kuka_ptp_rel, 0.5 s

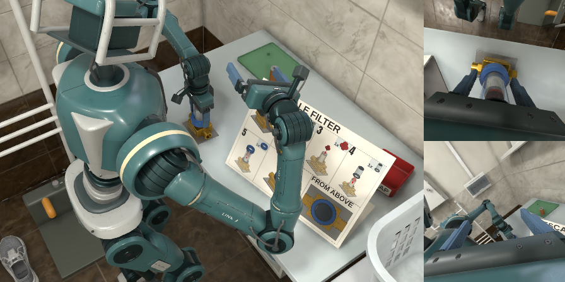R joints 45 35 15 130 -67 84 17, 324 -160 448, 21 97 -12, 91 -24 -33, 110. L joints 81 37 -96 128 -104 85 -89, 320 100 66, 2 0 -100, 2 100 0, 72. Torso joints 428. Base. Camera -161 -798 1134, 33 56 -76, 87 -50 0

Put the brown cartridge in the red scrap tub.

L: PTP_REL {A1 0.58, A2 0.38, A3 6.09, A4 1.20, A5 4.65, A6 4.55, A7 36.97}
